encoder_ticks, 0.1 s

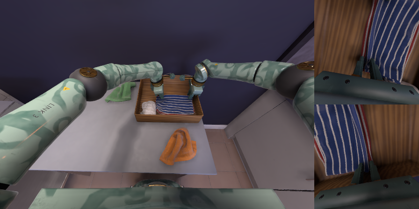R joints 96 28 -114 68 -102 68 -69, 608 -207 845, 12 7 -99, 99 0 12, 18. L joints 91 -4 -113 42 126 -65 -31, 612 -32 844, 11 -24 -97, -99 1 -12, 18. Torso joints 309. Base. Head 0 52. Camera 153 0 1338, 62 0 -79, 0 -100 0
3141,2367,747,2824,888,2821,1260,18,3086,1998,757,2525,3486,1309,1697,18,309,0,0,2048,2048,2640

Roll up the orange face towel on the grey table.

3152,2360,750,2807,897,2839,1240,18,3093,1993,770,2507,3497,1287,1691,18,310,0,0,2048,2049,2639
